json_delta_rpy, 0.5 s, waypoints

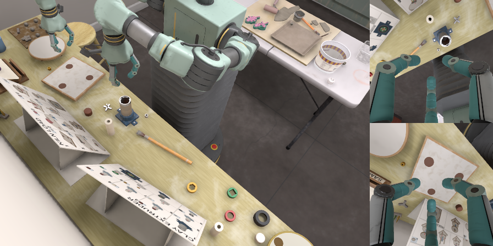R 442 -436 174, 1 0 -100, -15 99 0, 45, tips 0 -31 147, 26 15 147, -26 15 147. L 451 -4 326, 0 1 -100, 0 -100 -1, 45, tips 0 30 146, 26 -15 146, -26 -15 146. Base. Camera 804 527 989, -46 -32 -83, -68 73 10

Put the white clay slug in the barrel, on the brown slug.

{"right": {"position": {"x": 1.5, "y": 1.4, "z": 0.0}, "rotation": {"roll": 0.1, "pitch": 0.3, "yaw": -0.1}, "thumb": {"thumb_x": 0.0, "thumb_y": -0.1, "thumb_z": 0.0}, "index": {"index_x": 0.0, "index_y": 0.1, "index_z": 0.0}, "middle": {"middle_x": 0.0, "middle_y": 0.1, "middle_z": -0.1}}, "left": {"position": {"x": 1.5, "y": 1.4, "z": -2.0}, "rotation": {"roll": -0.3, "pitch": 0.0, "yaw": 0.0}, "thumb": {"thumb_x": 0.0, "thumb_y": -0.3, "thumb_z": 0.2}, "index": {"index_x": 0.4, "index_y": 0.0, "index_z": 0.7}, "middle": {"middle_x": -0.4, "middle_y": 0.0, "middle_z": 0.7}}, "base": {"forward": -2.0, "left": 1.8, "turn_left": 0.1}}
